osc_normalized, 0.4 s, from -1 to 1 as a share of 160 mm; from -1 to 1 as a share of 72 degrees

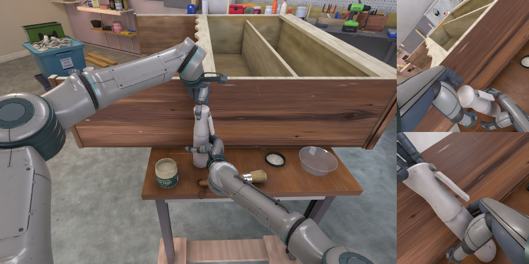R 683 290 105, 30 91 -27, 95 -32 0, 91, tips 15 -6 122, 21 100 120, 4 101 123, -13 101 119, -28 99 100. L 682 280 248, -1 0 -100, -98 -21 1, 74, tips 15 -3 122, 21 -92 122, 4 -92 123, -12 -93 119, -28 -92 103. Camera 129 36 615, 72 33 -61, 42 -91 0

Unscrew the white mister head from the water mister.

[0.019, 0.071, -0.010, 0.000, 0.000, 0.000, -0.96, 0.000, 0.000, 0.000, 0.000, 0.000, 0.000, 0.000, 0.000, 0.000, 0.000, 0.000, 0.000, 0.000, 0.000, 0.000, 0.003, 0.003, -0.047, 0.000, 0.000, 0.000, -0.59, 0.000, 0.000, 0.000, 0.000, 0.000, 0.000, 0.000, 0.000, 0.000, 0.000, 0.000, 0.000, 0.000, 0.000, 0.000]
